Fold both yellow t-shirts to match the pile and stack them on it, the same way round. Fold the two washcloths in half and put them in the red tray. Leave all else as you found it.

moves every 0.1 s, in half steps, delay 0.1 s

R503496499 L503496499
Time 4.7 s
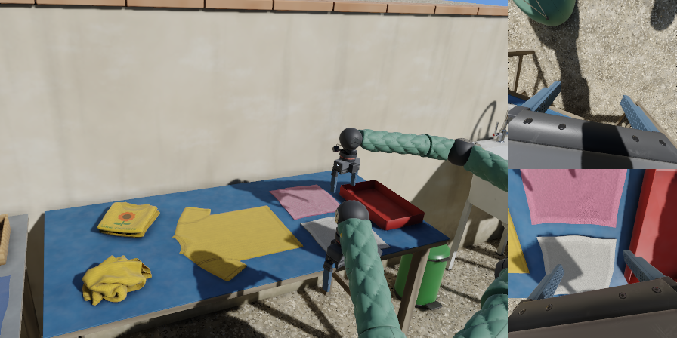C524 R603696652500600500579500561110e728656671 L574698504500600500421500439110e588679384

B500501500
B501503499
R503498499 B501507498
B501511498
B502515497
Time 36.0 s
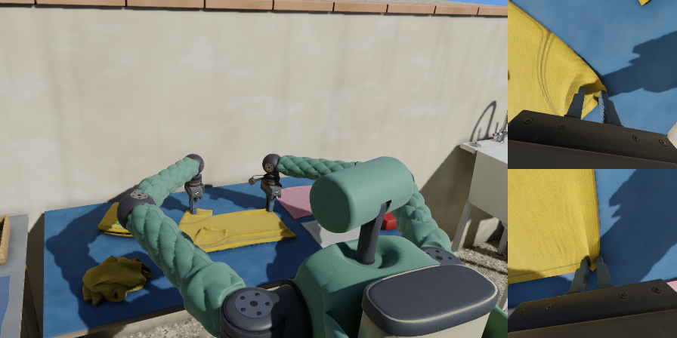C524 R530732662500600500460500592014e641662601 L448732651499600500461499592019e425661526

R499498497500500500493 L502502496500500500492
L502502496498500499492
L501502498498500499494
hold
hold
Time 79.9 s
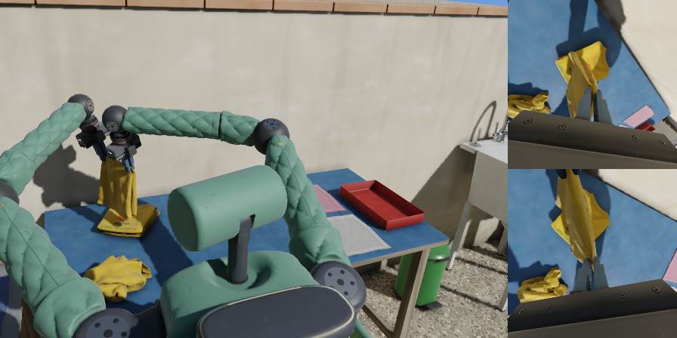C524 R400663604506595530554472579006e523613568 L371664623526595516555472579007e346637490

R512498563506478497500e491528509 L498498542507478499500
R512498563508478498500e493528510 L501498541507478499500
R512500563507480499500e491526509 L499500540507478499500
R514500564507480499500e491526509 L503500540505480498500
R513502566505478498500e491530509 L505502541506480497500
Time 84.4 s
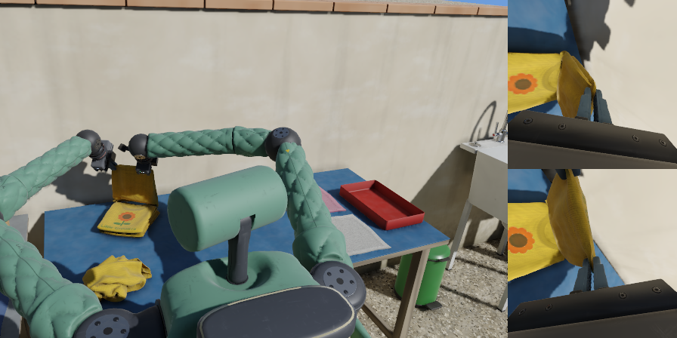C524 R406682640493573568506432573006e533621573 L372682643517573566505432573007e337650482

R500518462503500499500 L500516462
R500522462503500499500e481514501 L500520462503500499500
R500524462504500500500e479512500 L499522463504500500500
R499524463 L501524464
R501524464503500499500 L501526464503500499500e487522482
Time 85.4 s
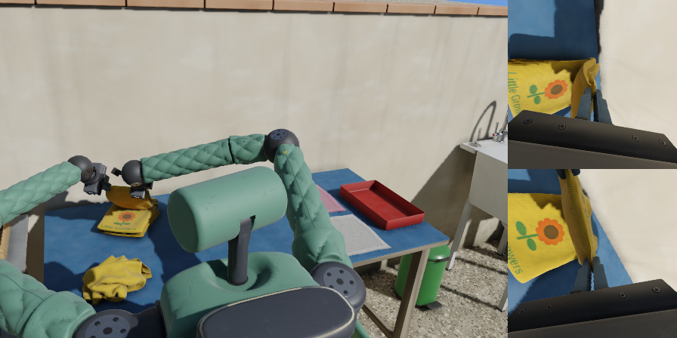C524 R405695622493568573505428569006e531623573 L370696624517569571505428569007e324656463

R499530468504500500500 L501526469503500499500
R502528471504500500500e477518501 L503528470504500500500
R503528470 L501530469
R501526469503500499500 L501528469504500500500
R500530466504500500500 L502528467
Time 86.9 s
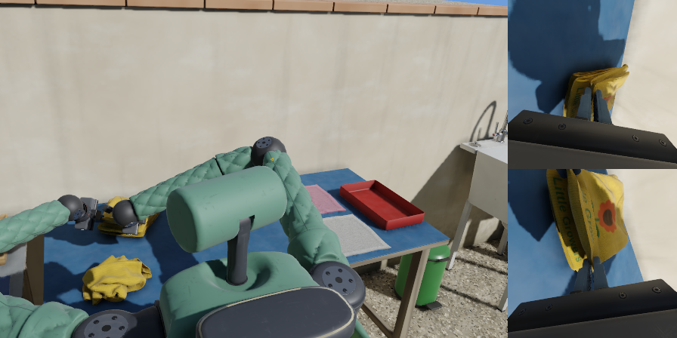C524 R403717601494564577505423564006e522630573 L369717603518564575505423564007e316667444

hold
hold
hold
R501498498
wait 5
R502496496500500500528 L504496497500500500528
R502494496 L502494496
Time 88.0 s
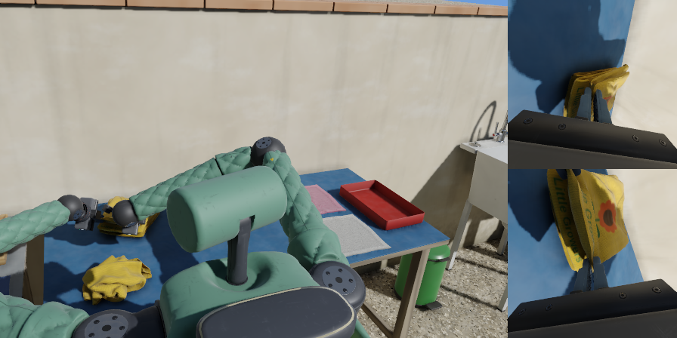C524 R403717601494564577505423564006e522630573 L369717603518564575505423564007e316667444

R502494496 L502494496
R503494495 L503494495
R502492488 L504492488
R501488480499500502500 L502488479
R498480465496500503500 L501480464497500501500
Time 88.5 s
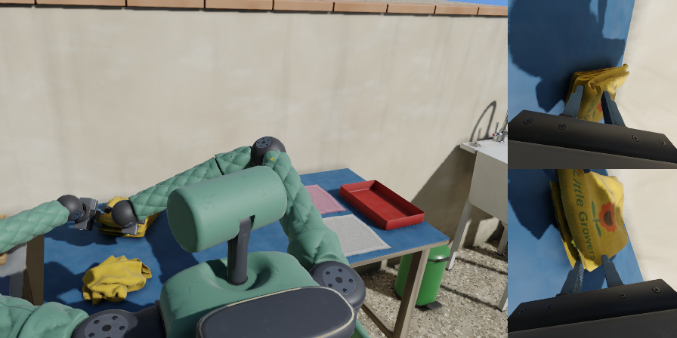C524 R403716599494564577505423564034e522630573 L368716602518564575505423564035e315667443

R499472452493500501500 L499472452493500501500
R501464446484500500500 L498462449484500500500
R506456451475500500500e511494501 L494456452474500502500
R509452457470500502500e519494503 L496450457470502502500
R508448459469500504500e522498505 L494448460469502504500
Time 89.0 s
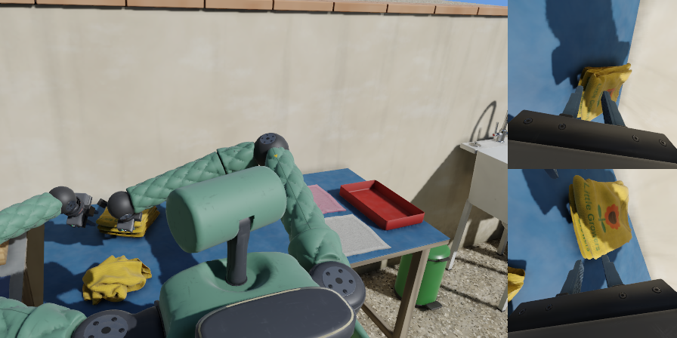C524 R403708587493574567505433574034e524627573 L367708590517574566505433574035e313661436

R510452464469500504500e521506507 L489452465469500504500
R512454465470500502500 L487454468469500504500
R515458467469502499500 L484458471468498505500
R517462468468502496500 L483462473468498508500e513466534
R518466471468502496500 L480464474468498508500e515464535
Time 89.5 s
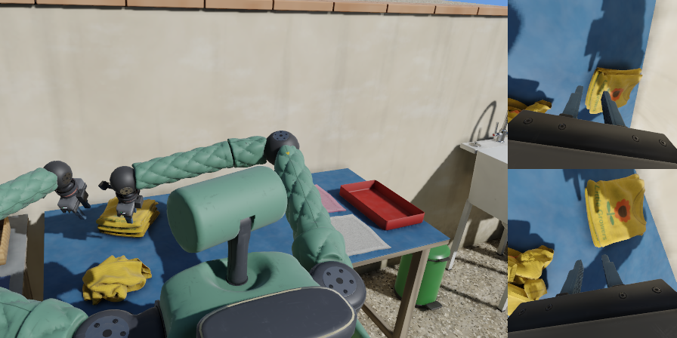C524 R405697578493589544507456590034e532625574 L363697581514589543507456590035e315652438

R521468473470502497500 L482466474468498508500e516470538
R523472474470502497500 L481468476468498508500e517474541
R521474477471502498500 L481474481471498507500e516478538
R517484484479502498500 L485482485479498505500e514484533
R513488489485500499500 L490490490486500504500
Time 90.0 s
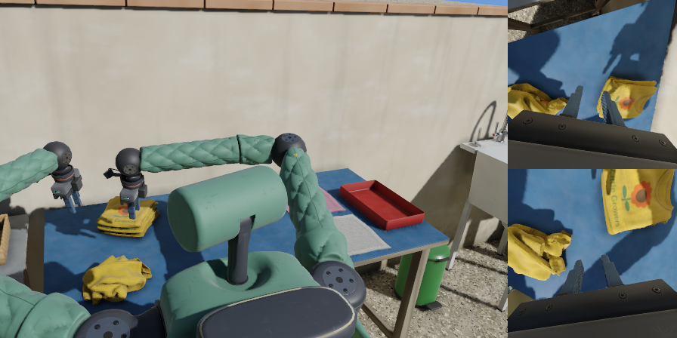C524 R410690572495598519508481598034e538627576 L357690576507598518508482598035e318642444

L496492495
R504494497 L501494498497500501500
L503496499
hold
hold
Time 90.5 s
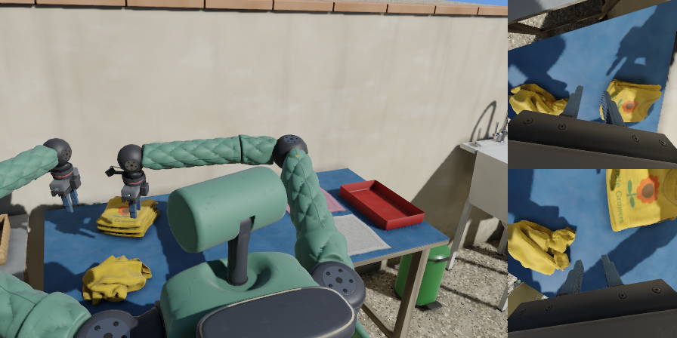C524 R411689571496599515507486599034e539628576 L356689575507599513508486599035e319641446

hold
R509498496497504501500 L505496496500496500500
R514498491494510503500 L507496490498492499500
R524500485489516508500 L513496484495488497500
R533502481487520511500 L518498480494482494500
R536506479484524512500e536524510 L519498476492478494500
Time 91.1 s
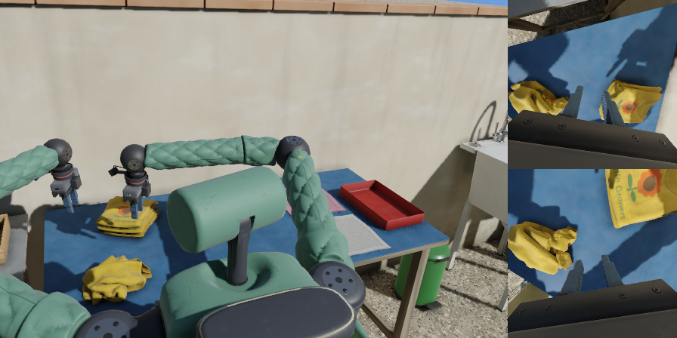C524 R413689569494599511514490599034e543630577 L357689574507599512503488599035e319640445

R535506478483526511500 L520500475490478493500
R531508476483528511500 L521500473490478493500
R531510476483526511500 L521502473490478493500
R529512475482526513500 L523502474492478494500
R528512474482526513500 L525502475492478494500
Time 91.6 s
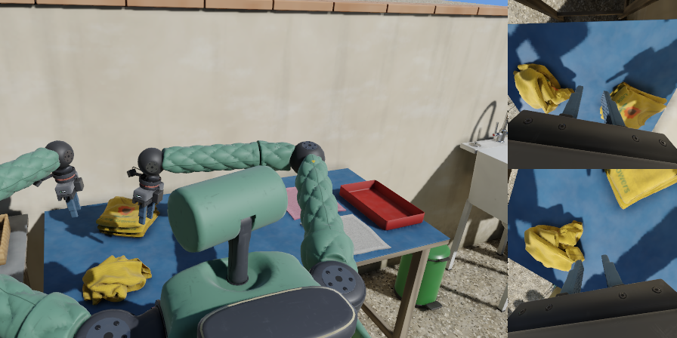C524 R421692564485599499537507593034e555635579 L362690567511599506482496598035e318641443

R523514474483526511500 L528502474490476493500
R521514473483526511500 L526502473490476493500e501502503
R517516473483526511500 L527504471492478494500e501500503
R515518472483526511500 L528506472492480494500
R513520471481526510500 L531510471492480494500
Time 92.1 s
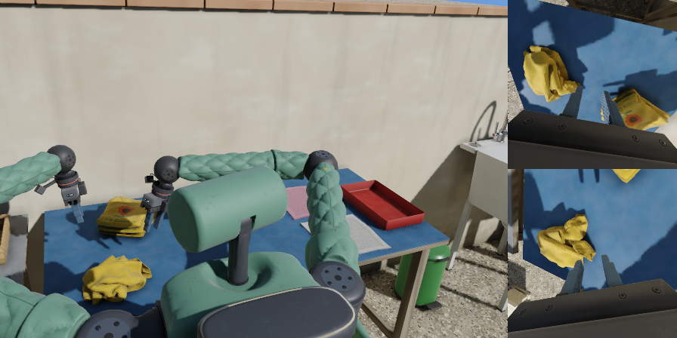C524 R427696557473596489556525579034e567643580 L368692561516599502462505592035e317641440

R514522474481526510500e529536502 L530516473493478496500
R512526473481526510500e529538502 L530520473493478496500
R512528473481528510500e527540501 L534526470493480496500
R512530470481528510500e527544501 L537530470494480494500
R509532471481526510500e525542500 L536530471494480494500
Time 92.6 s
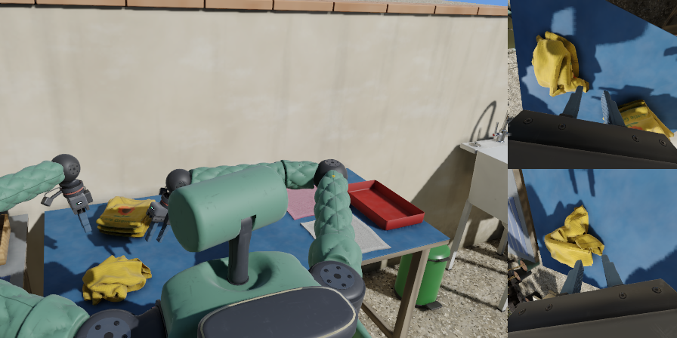C524 R429703550460590481570543558034e576651580 L376697553521598499446513583035e316643437

R508532472481524510500 L536532471491480495500
R505532473484522509500 L535532473493480496500
R503524481489518508500 L526524480495486497500
R503514486493512505500 L516514486496492498500e501504507
R503504495496506503500 L511504492498496499500
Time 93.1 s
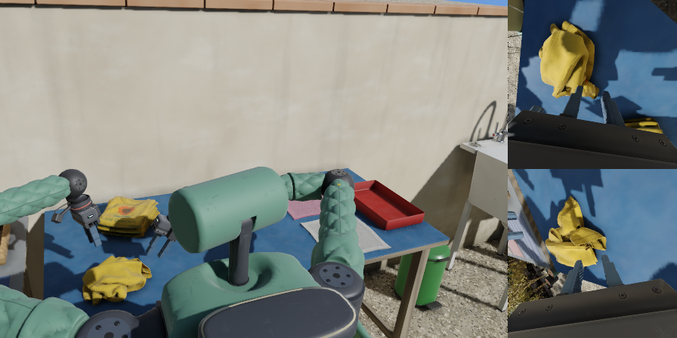C524 R431712543449583478575556535034e582659580 L384706547525597497433519572035e314646435

R502500496
hold
hold
R503496499502496501500 L499498497502502501510
R503496499504490500500 L497496494
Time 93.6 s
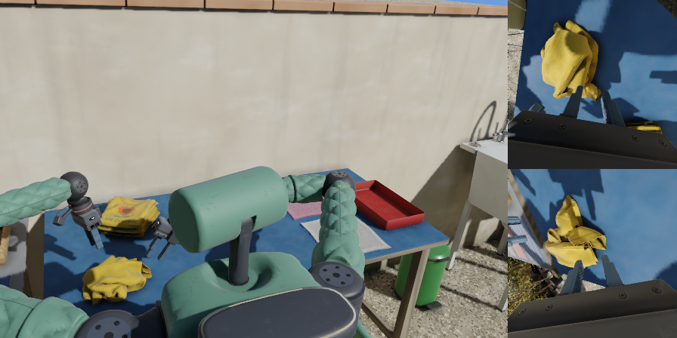C524 R431713543448582478576557532034e583660580 L385707546525597497432520570035e315646435

R503498499510482498500 L491496486502504501500
R502498496514474499500 L485496481504506502500
R502498496516470500500 L484498475504506500500
R504496497516470500500 L486496475504506500500
R504496497519470499500e482496504 L488496476504508502500
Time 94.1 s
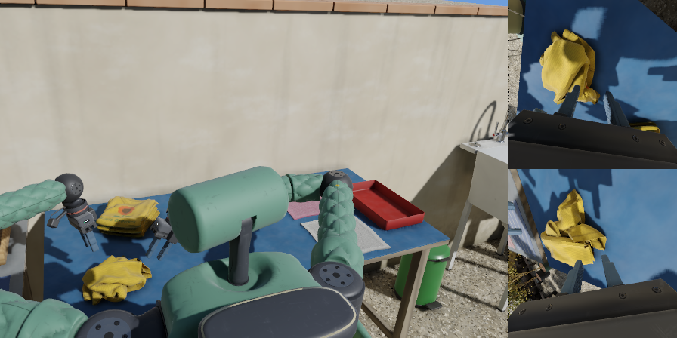C524 R430713542452585477569553550034e580660580 L381707542525597498434518573045e313647430

R504496497519468499500 L488496476505508503500
R504498497517468498500 L491496475505508503500
R502498496517468498500e478496504 L492498473504506502500
R501496498519468499500 L494496474504506502500
R503498499518470500500 L495496475504506502500
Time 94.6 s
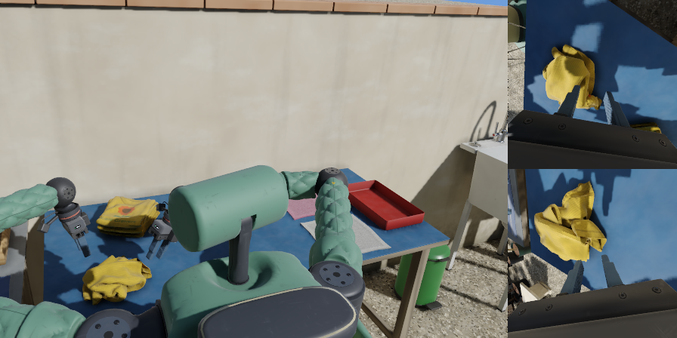C524 R431713542460589478551542575034e576657581 L378707536523597500439514578045e311648422

R503498499516470500500 L495496475504508502500
R504498497517468498500 L498496474504508502500
R502496496519470499500e472488501 L501498473504506502500
R501498498519470499500 L501498473504506502500
R501496498519470499500 L502496474505508503500e500498487
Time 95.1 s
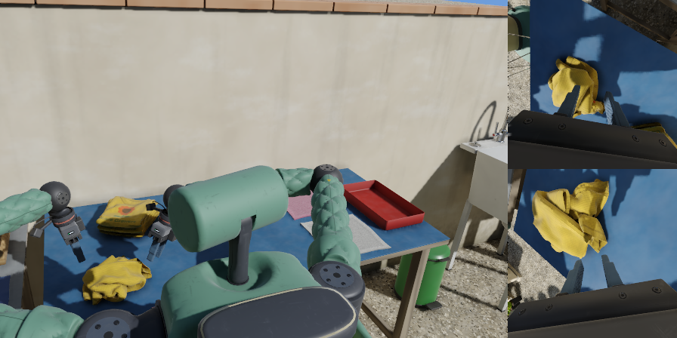C524 R431713542467593482528528592034e572655581 L377707530522598502444510582045e310650414

R501498498516468500500 L507496474505508503500e500496487
R503498499516468500500 L509496475504508502500e498506487
R503498499515468497500 L510500473503508504500e498510490
R499502497514468494500 L512506470503508504500e497510485
R497510496513468493500 L514514465503510504500e498510483
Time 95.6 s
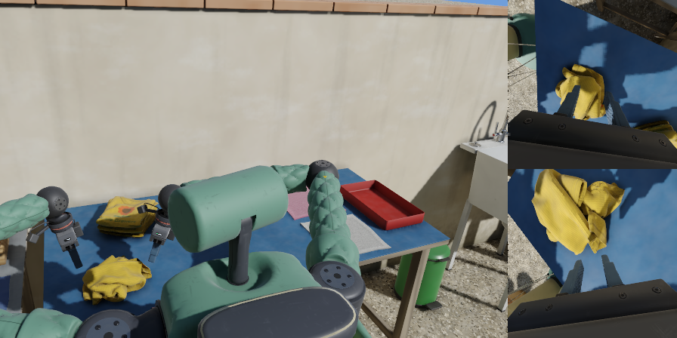C524 R431713542472595488500513599034e567651582 L378707523520598505450506586045e310650408

R496516495512466495500 L515522463504510505500
R497524496512468495500 L517532464504510505500
R496528495513468493500 L515540467503510504500
R493532496513470493500e461502502 L512546477503510504500
R491542495509478496500 L513558489503508504500
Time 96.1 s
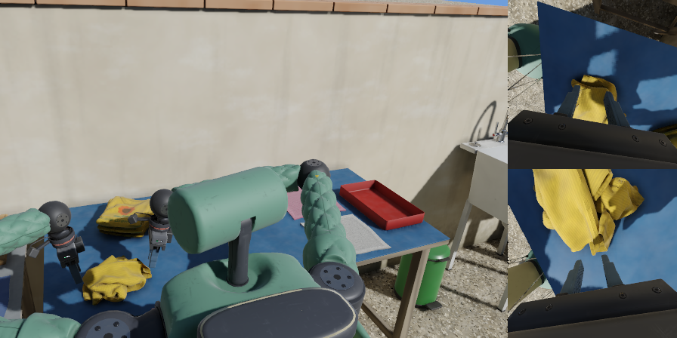C524 R429718541481598491471503596034e560651582 L381714514517598506458501591045e309654401

R492548494504488497500 L513566498502504501500
R494542494 L512556502
R496526498 L510536503e500506521
R499514497 L508516502
R502508496 L505508498
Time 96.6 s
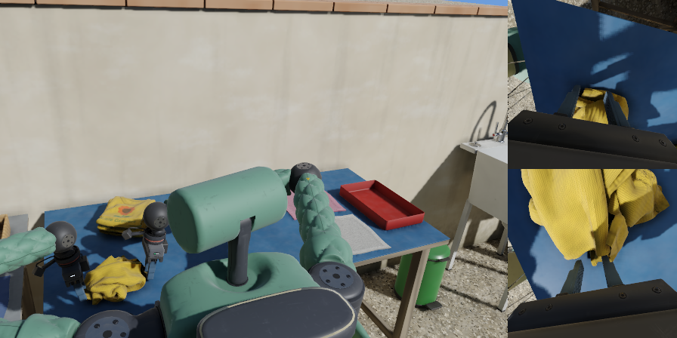C524 R427729540484599493461500592034e554655582 L383729513516598507461500592045e309658403

R504504497 L503506499
R503504499 L501506498
R502506501 L502504501
R502506501 L503504499
hold
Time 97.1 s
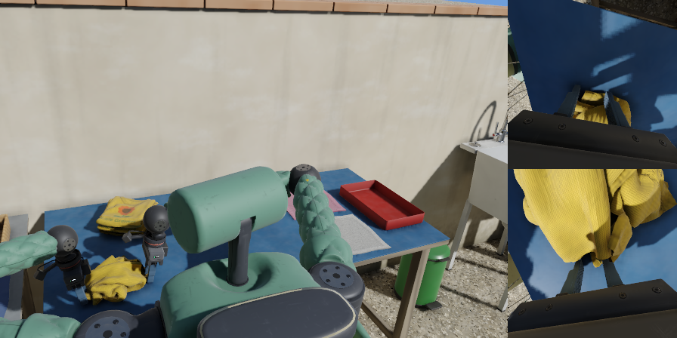C524 R427732540484599493461500592034e554657582 L383732514516598507461500592045e309658404

hold
L501496498
hold
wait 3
R501500498502500501466 L505500503500500500460
R502502501 L507500508500500500460
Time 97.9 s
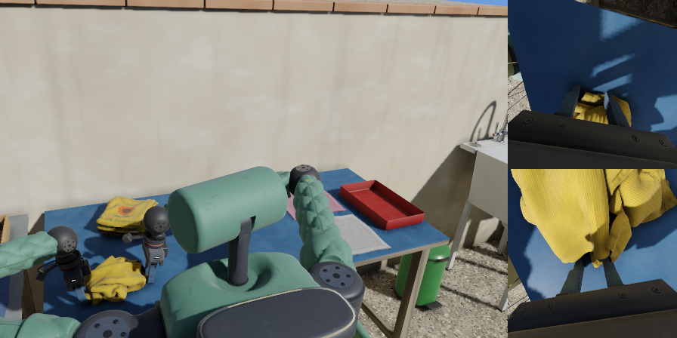C524 R427732540484599493461500592034e554657582 L383732513516598507461500592045e309658404

R500500504 L506500510500500500461
L503500506
R500502500
hold
hold
hold
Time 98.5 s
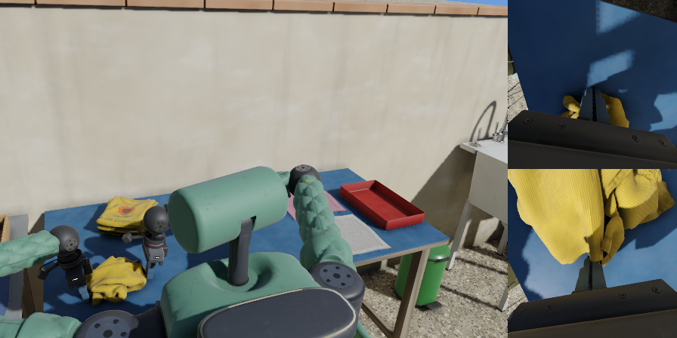C524 R426732541484599494461499592002e553657582 L384732515516598507461500592003e309658406

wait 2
R503494499 L500492500
R504484500 L498482499
R508468502 L496466500
R512452502e512478499 L494452499
R516444504e514474499 L495444502
R516442504e513474498 L496442503
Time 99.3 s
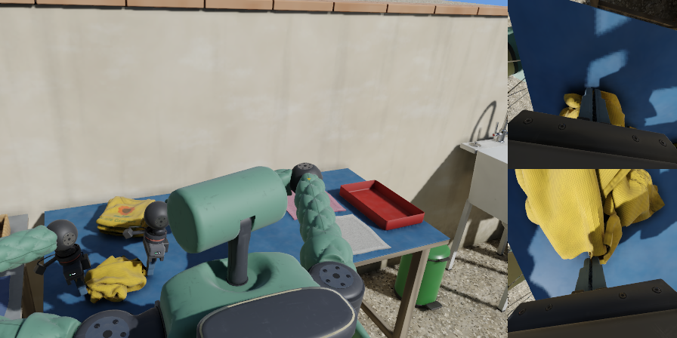C524 R427727541484599494461499592002e555654582 L383727515516598507461500592003e309657405

R517444507e513480498 L497444505
R517442507497500501500e515480497 L496442507
R519444508 L498442508
R518442509499498502500 L500442509501500498500
R517442511 L500442509
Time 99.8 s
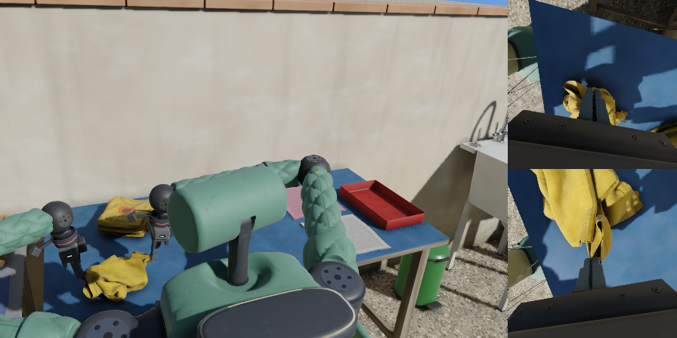C524 R431713543484598493461500592002e561647581 L381713517516598507461500592003e309653404

R517446511499500502500 L499444511e501482512
R518446512 L498446512e502478517
R519446515 L500444513501500498500e504478518
R519446515499500502500 L500444513
R519446515e521480495 L498446512
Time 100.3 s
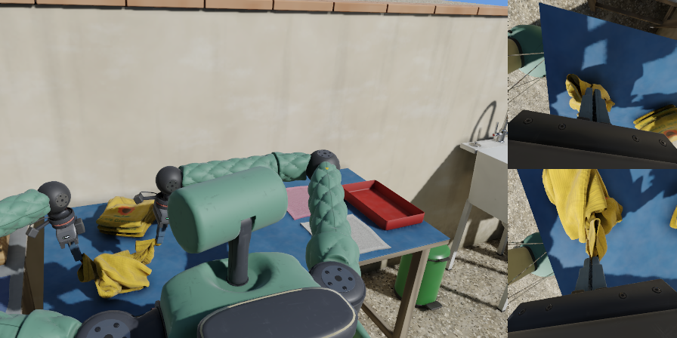C524 R435699547482598493461500592002e568641580 L380699520518598508461500592003e310648406

R521446516e521482495 L500448513501500498500
R519452515499500502500e514490496 L501452514
R514464512e508496498 L501464512
R509474509 L501474507
R505488503 L501486503
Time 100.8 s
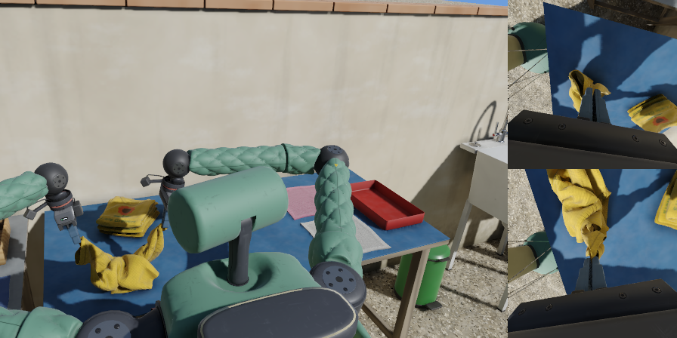C524 R439687551481598492461500592002e574636578 L380687524519598508461500592003e311644408

R504494500
hold
hold
hold
hold
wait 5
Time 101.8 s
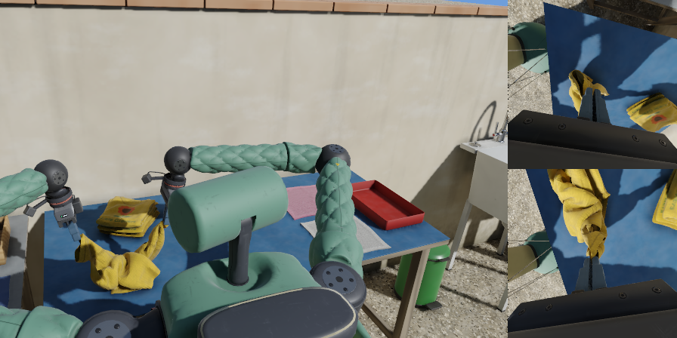C524 R440685551481598492461500592002e575636578 L379685524519598508461500592003e311643409

hold
R504488500502500501500 L504488500
R510476503 L504474502502500501500
R517456507503500504500 L505456503504500500500
R524442510 L507442504
R527430512503500504500 L508432506504500500500
R528428515504500502500e524476490 L507428508504500500500
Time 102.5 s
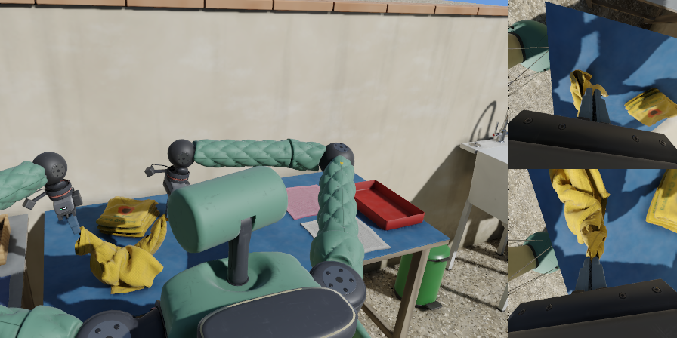C524 R443678553479598493461498592002e578633577 L380678525519598510461498592003e311641409

R527428517504500502500e522474489 L509428509504500500500e506474519
R529428518503500504500e524478490 L508428511504500500500e508470523
R529430518503500504500e525484491 L510428512504500500500e507472524
R531430519504502505500e524484490 L511428513504500500500e509476525
R531430519e522484489 L510430515506498501500e508476527
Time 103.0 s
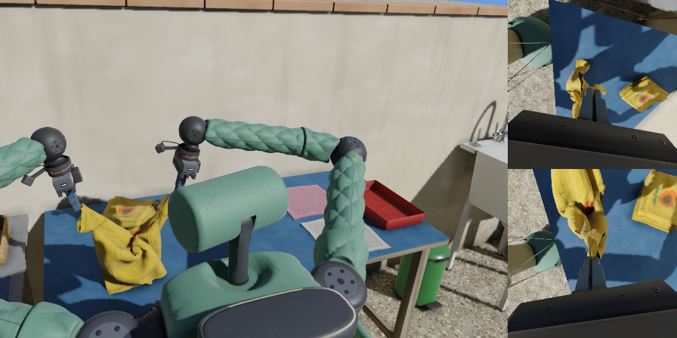C524 R449660558477597496461495592002e586626573 L381660528519597514461495592003e313634412

R532432521503500504500e521486491 L513432514e510474528
R532428521504500505500e522486489 L512428516507500499500e510472528
R532434521506500506500e522488489 L512432516507500499500
R533432522506502506500 L513432518509500500500
R533432522506502506500 L516432517509498500500
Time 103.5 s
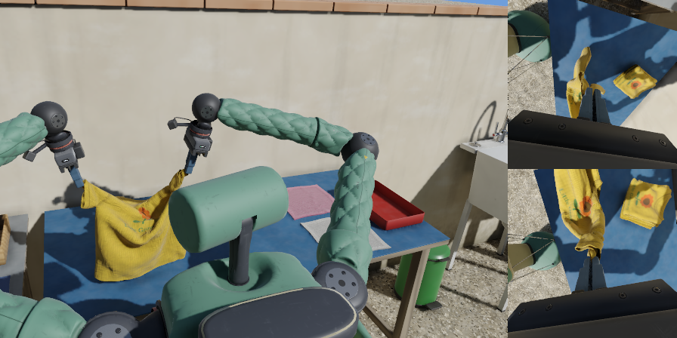C524 R457642563473596500462490592002e594621570 L384643532519596519460490591003e315627417

R533434522506500506500 L516432520509498500500
R534432525505500507500 L518432521509500500500e515468531
R535434528505500507500 L519434524509500500500
R535434528505502507500e520488488 L521434525509500500500
R535438528506502506500 L521436525509498500500
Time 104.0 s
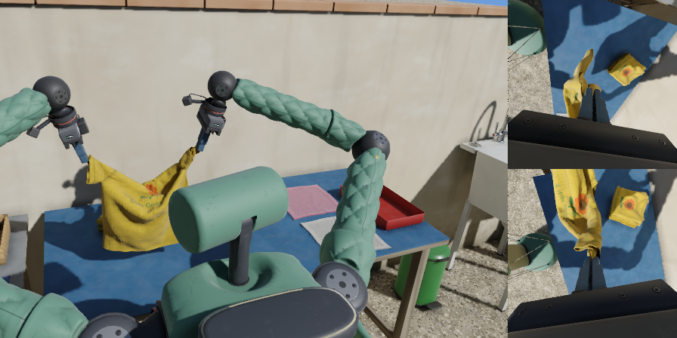C524 R465625570468595504464483592002e601618566 L387625538519595526460483590003e318620422

R537436529508500506500 L520436526509498500500
R536438530508500506500 L522436527509498500500
R536436530505502507500 L523438528509500500500e521470536
R536438530506502506500 L523438528509500500500e522468535
R535444528506500506500 L522444527509500500500e521474534
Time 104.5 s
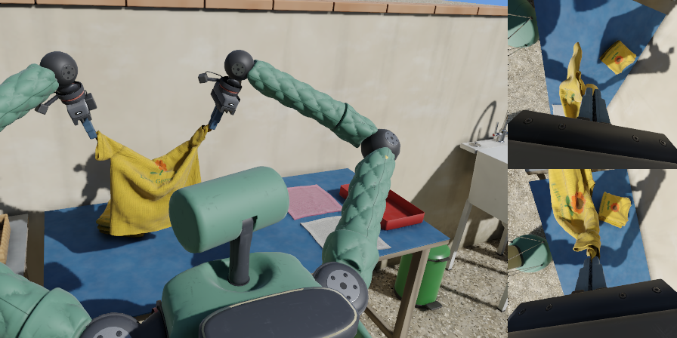C524 R474610578462592510466477591002e607615562 L392610545519592533459477588003e323612429

R525456520504500505500 L516456520
R517474511 L511474513504498500500
R506486506502500501500 L504486505
hold
R500496496
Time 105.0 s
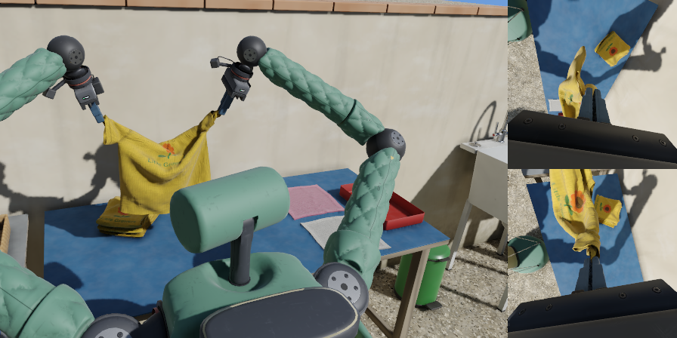C524 R480601583460591512466473590002e609614561 L396601551518591538458473587003e326607434

L502496496
hold
hold
hold
R501498498
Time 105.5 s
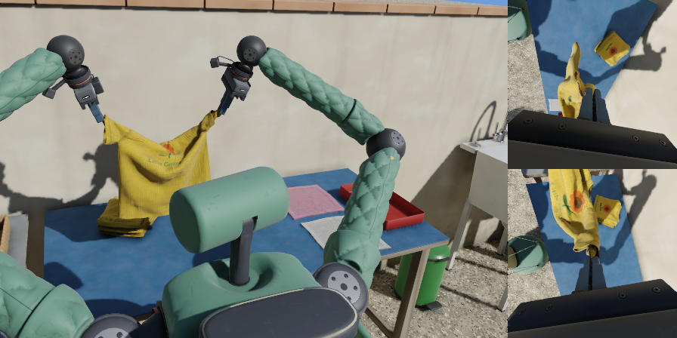C524 R480600583460591512466473590002e610614561 L396600550519591538458473586003e326607434

hold
hold
hold
hold
hold
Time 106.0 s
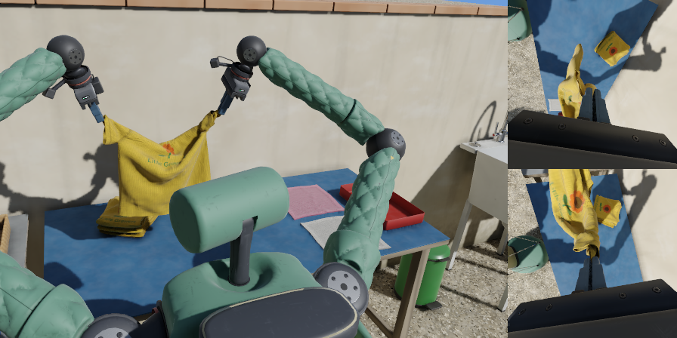C524 R480601583460591512466473590002e609614561 L396600550519591538458473587003e326607434

hold
hold
hold
hold
hold
